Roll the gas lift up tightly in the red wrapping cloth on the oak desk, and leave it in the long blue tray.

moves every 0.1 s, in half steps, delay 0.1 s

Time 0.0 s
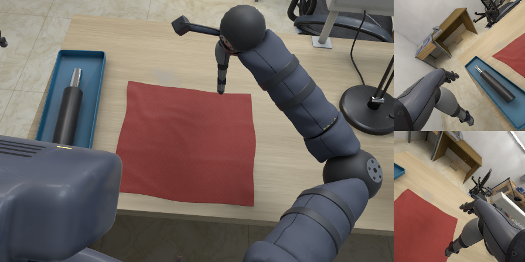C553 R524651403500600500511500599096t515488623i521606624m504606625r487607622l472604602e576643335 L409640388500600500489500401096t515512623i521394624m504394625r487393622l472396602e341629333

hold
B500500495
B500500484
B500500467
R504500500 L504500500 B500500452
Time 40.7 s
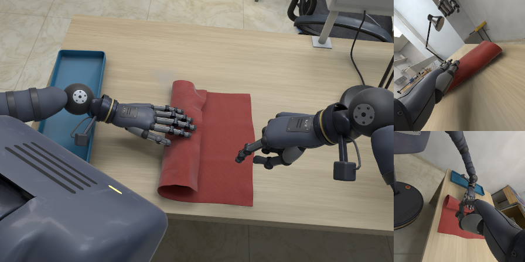C553 R546657348500600500407500536000t533578594i529610621m505540564r490538559l478537555e600628272 L489708391547588497412547507029t555396574i527356597m504347602r483356597l460377585e375662365

R483530511500504500500 L496514499500500506500
R473548515500506500500
R464564521500508500500 L500510500i500506506r500505505
R459574523499508502500 L509510499
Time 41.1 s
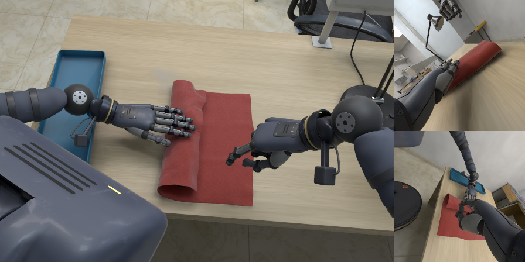C553 R542665350500600500408500539000t533578594i529610621m505540564r490538558l478537555e600630274 L489708391547588497412547507030t555396574i527356596m504347601r483354597l460377585e375662365

R457580522499508502500 L520510499
R462576520500506500500 L525514497r500505504e523500519
R470566512500504500500 L527516497r500505504
R480548507 L525516497r500505503
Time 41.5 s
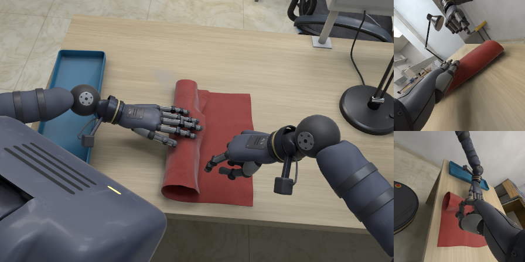C553 R533682354500600499410500544000t533578594i529610621m505540564r490538558l478537555e598638280 L493708391547588498412547507028t555396574i527360600m504347601r483356599l460377585e377663367

R489532502 L520516497i499501501
R496516500 Li500499500r499502500
L503510499498500506500i500499500r499497496
Li500499500r500497498
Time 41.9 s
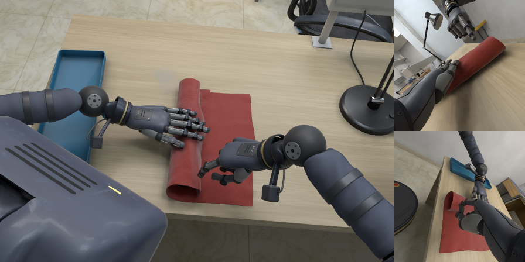C553 R530688355500600499410500544000t533578594i529610621m505540564r490538558l478537555e597642281 L497708391546589497412546507028t556395573i527358599m504347601r482360601l460376584e381664369

Lt499501502i499500500
Lt499501503r501499500l501502502
R501500503 Lr500498498l501502503
Li499502501
R501500503 Li500502501l500502502
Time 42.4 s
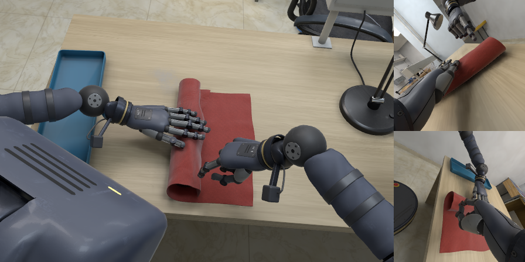C553 R530688355500600499410500544000t533578594i529610621m505540564r490538558l478537555e597642281 L497708391546589497412546507029t556396574i527356597m504347601r483356599l460377585e381664369

Lt501502502i500502500
hold
Lt500501502i500501498
Li500498498
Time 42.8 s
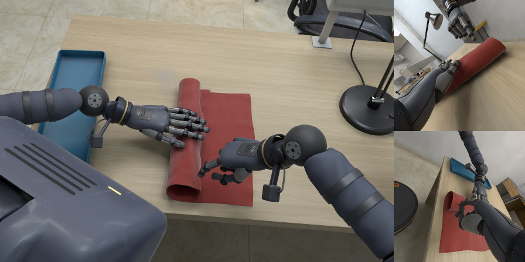C553 R531688355500600499410500544000t533578594i529610621m505540564r490538558l478537555e597642281 L497708391546589497412546507028t556396574i526359599m504347601r482355597l460377585e381664369

hold
hold
R506506502503506503500 Lt501502503
R514512503505512508500 L498512499
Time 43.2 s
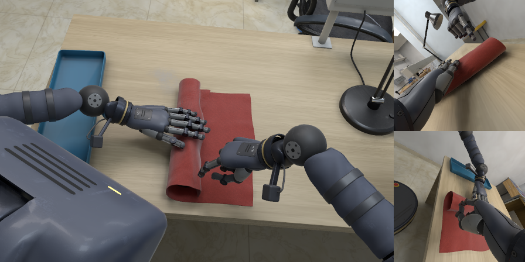C553 R531688355500600499410500544000t533578594i529610621m505540564r490538558l478537555e597642281 L497708391546589497412546507029t556396573i527357596m504347601r482355597l460377584e381664369

R520518503509516514500 Ll499503503
R525524503513520518500e513520449 Lt501503504
R526528504514524520500 L503512499
R526530506514524520500 L507512498t500503504
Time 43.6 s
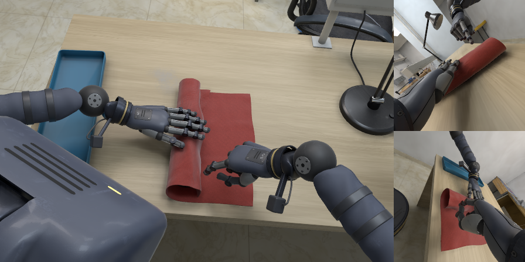C553 R534691356491599507417489554000t533578594i529610621m505540564r490538558l478537555e599645273 L497708391546589497412546507029t556396574i527357597m504347601r482355597l460377584e381664369

R519536505511518515500 L511514498l500502503
R510544508507512509500 L511514500t499502504
R501544509 L511512500
R497540507502502501500 L511514500
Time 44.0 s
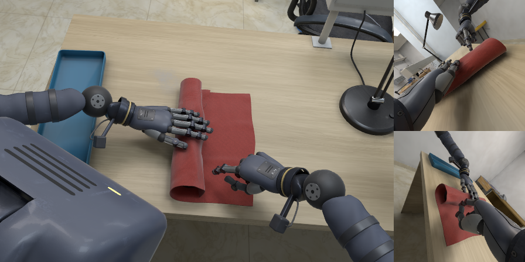C553 R537699357481597517427475564000t533578594i529610621m505540564r490538558l478537555e599651265 L499708390546588496412547506030t557396574i527357597m504347601r482355597l460378586e383665369

R492526505 L509514499t498502504
R483512504 Lt498502505
R477504504 L500514500
R475504503 Ll501500500
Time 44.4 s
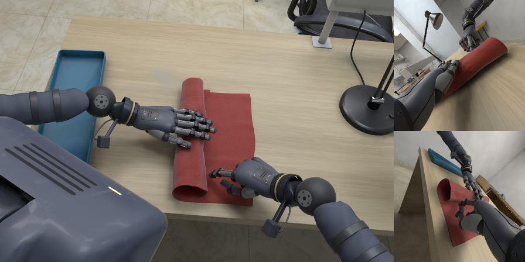C553 R535705358481597518428474564000t533578594i529610621m505540564r490538558l478537555e598655266 L501708390546588496412547506029t556396573i527357597m504347601r482355597l460378587e384665370

R478504502 Lt499503505
R480506503 Lt500504506l500499499
R480504503e498498512 Lt500504506
R482504502i502504499e500492511
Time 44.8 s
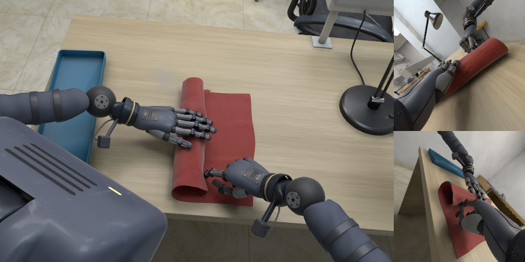C553 R531705359481596518428474564000t533578594i528607622m505540564r490538558l478537555e597655268 L501708390546588496412547506029t555395574i527357597m504347601r482355597l461378586e384665370

Ri502505499e500496506
Ri502507498 L502516501
R500500500 L509516499l500501500
R504500501i503507497 L516516498
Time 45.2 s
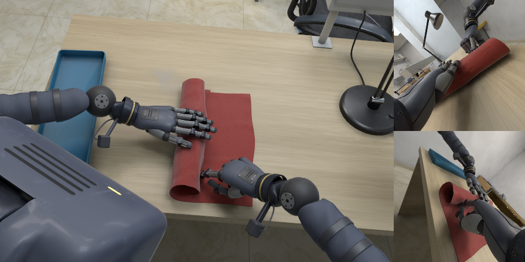C553 R529706359481597518428474564000t533578594i528606623m505540564r490538558l478537555e597655269 L501708390547588496412547506029t556396574i527357597m504347601r482355597l460377585e384665370

R510498502i503508497 L522516498
R513498501i503508496 L524516499
R524496494 L526516499
R537494488i501505497 L530518499
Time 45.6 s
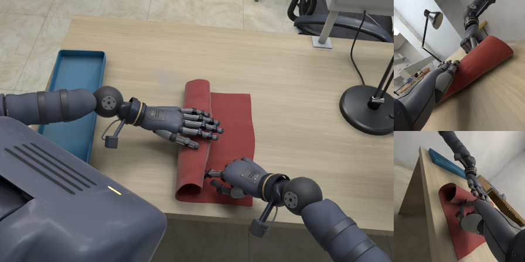C553 R531706359481597518428474564000t533578594i529610622m505540564r490538558l478537555e597655269 L506708390546588495412547506029t556396574i527357597m504347601r482355597l460378585e388666372

R553492480i500501500 L531518497
R563488470i499497502 L529518498t499503506
R559480469i498495502 L522520500
R544470474 L515522499
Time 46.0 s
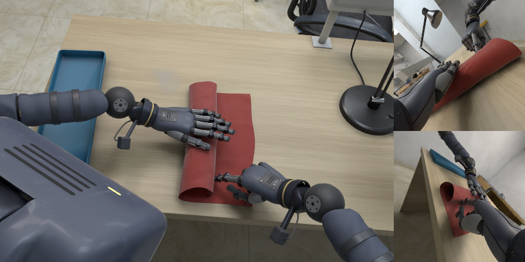C553 R541703354481596518428474564000t533578594i530614620m505540564r490538558l478537555e600653260 L513707389546589495411546506030t556397575i527357597m504347601r482355597l460378585e394668374

R527476485 L508522501
Lt501503504
hold
hold
